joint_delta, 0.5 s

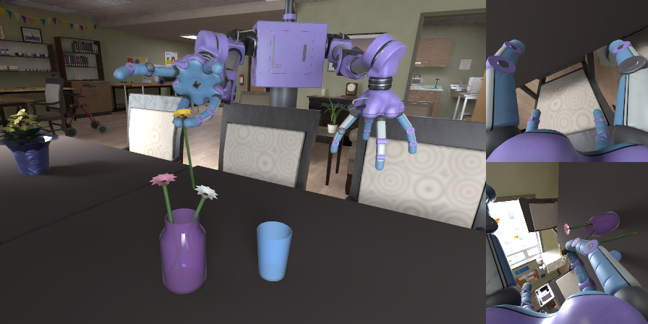R joints 49 13 64 18 -69 -100, 925 -442 1087, 80 -22 -56, -14 84 -53, 136, tips 0 -141 158, 12 -1 179, -2 14 181, -140 0 160. L joints 70 -15 25 37 -131 131, 746 101 968, -12 12 -99, -33 -94 -8, 195, tips 0 110 179, 110 0 179, 0 -110 179, -110 0 179. Camera 1517 -376 1177, -95 10 -31, 10 99 2

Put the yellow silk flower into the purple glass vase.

R539480367330824413485t500499500i493505496m506492496r500500500 L500500500501500500500
